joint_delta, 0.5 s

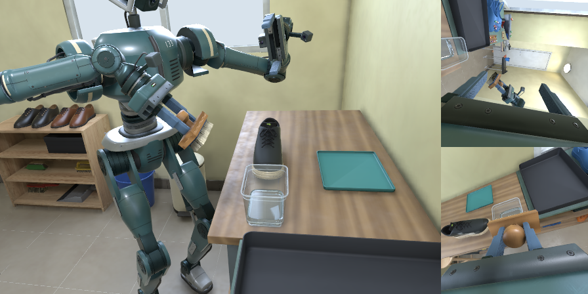R joints 95 60 -83 123 -98 55 32, 479 -127 269, 52 50 -69, 62 -78 -11, 37. L joints 46 58 -19 122 -84 47 74, 473 152 390, 55 -82 -16, -2 -20 98, 110. Torso joints 374. Base. Camera 1064 -482 517, -72 55 -42, 63 77 -7

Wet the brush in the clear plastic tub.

R557455456482485711590463 L501500500500500501501500 B500500500
